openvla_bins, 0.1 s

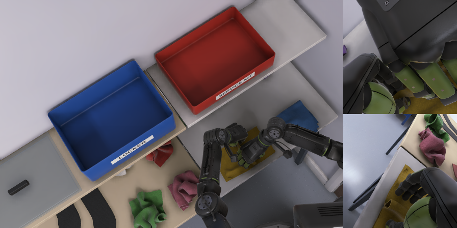R 325 190 1945, 10 36 93, -83 54 -12, 44, tips 15 17 124, 21 76 125, 4 76 125, -13 77 122, -27 78 109. L 276 118 1997, 10 37 92, -84 53 -13, 0, tips 16 -32 123, 21 -47 124, 5 -46 125, -13 -47 122, -28 -49 109. Base. Camera 1932, -10 -37 -92

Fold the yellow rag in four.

128 128 128 128 128 128 119 128 127 128 128 129 128 128 129 128 128 129 128 128 129 128 128 128 128 128 128 128 0 128 128 128 128 128 128 128 128 128 128 128 128 128 128 128 128 128 128
